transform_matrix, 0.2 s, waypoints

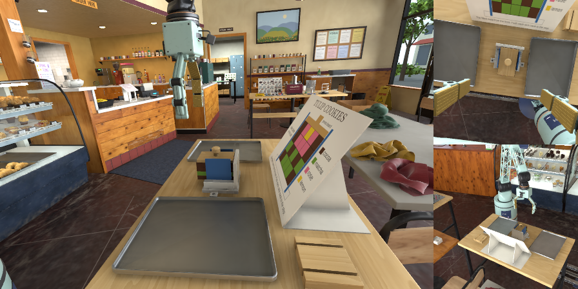R 623 175 246, 0 0 -100, -55 -83 0, 176. Base. Camera 422 -456 367, 38 86 -33, 90 -42 -5
matrix: 0.832 -0.555 0.000 0.623 -0.555 -0.832 -0.002 0.175 0.002 0.002 -1.000 0.246; gripper: 0.176
base: 0.000 0.000 0.000

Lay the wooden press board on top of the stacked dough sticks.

done
